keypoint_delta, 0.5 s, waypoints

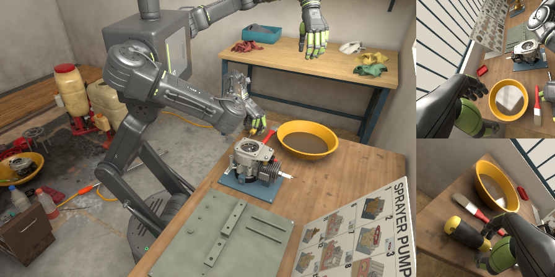R 174 635 909, -5 99 -10, 83 -2 -55, 38, tips 15 20 124, 24 73 125, 6 73 125, -10 40 64, -21 39 57. L 337 322 937, -1 100 0, -9 0 100, 58, tips 15 -10 125, 21 -84 126, 4 -84 126, -13 -84 121, -27 -86 109. Base. Camera 1476, -1 60 80, 100 2 0

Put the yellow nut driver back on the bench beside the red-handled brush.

R500488500t500500500i500500500m500500500r500500502l501499503 L499500500500500506501500497t499501500i500500500m500500500r500500500l500500500 B500500500
